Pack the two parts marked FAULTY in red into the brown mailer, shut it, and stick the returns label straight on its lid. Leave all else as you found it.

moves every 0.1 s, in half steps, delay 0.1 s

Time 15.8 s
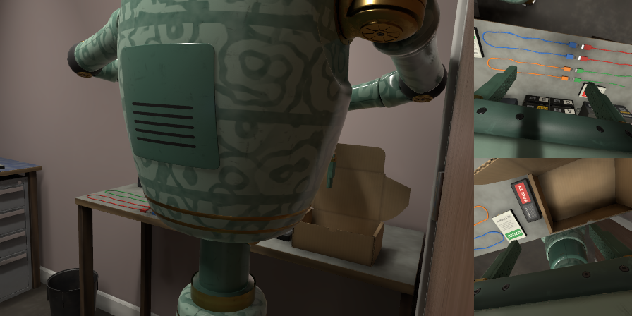C510 R555563503500600500582500443110e598491448 L454551552500600499417500556110e397485510

hold
B499502498
B498506493
B497512486
L498500500 B495518478
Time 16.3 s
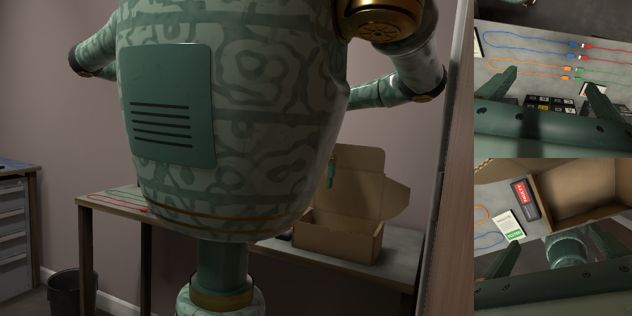C510 R554563503500600500581500441110e596491447 L454551554500600500419500558110e396485513

B493523471
B491529465
B490533460
B490537455
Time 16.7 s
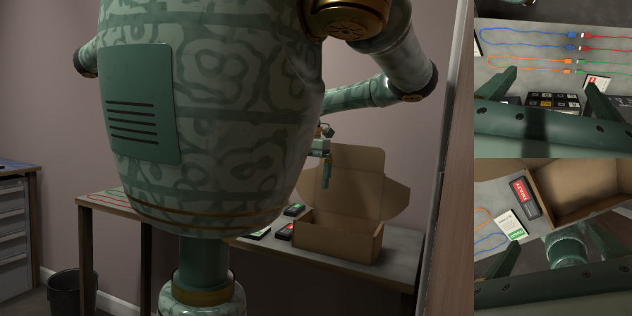C510 R551563501500600500576500435110e590491443 L456551560500600499424500564110e395485522

B489540452
B489542450
B489543449
R500498498 B488543449
